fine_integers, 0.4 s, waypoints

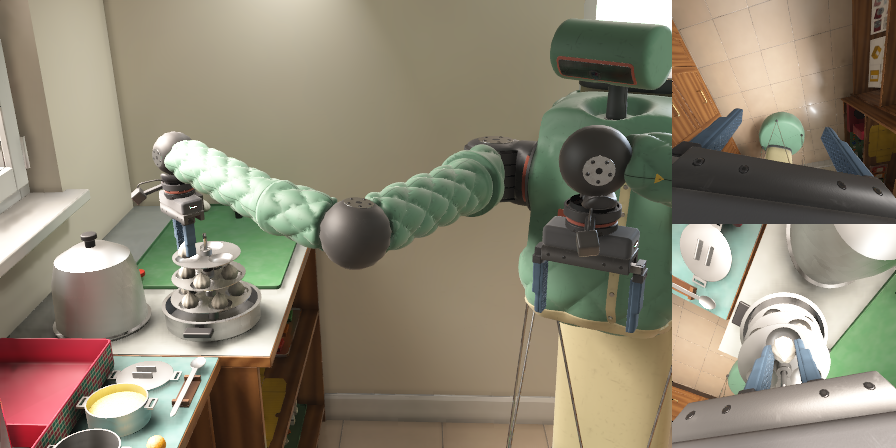R 522 -751 183, 0 0 -100, -35 -94 0, 30. L 686 133 322, 0 0 -100, 0 -100 0, 110. Base. Camera 1647 388 830, -77 -52 -36, -54 84 -5
52207,-75121,18333,-30920,5539,-27,2970,68559,13278,32234,-31409,-9,29,11000,0,0,0

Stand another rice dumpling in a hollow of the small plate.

52198,-75135,17251,-30945,5404,-11,4470,68552,13271,32249,-31407,-9,31,11000,1,1,-2
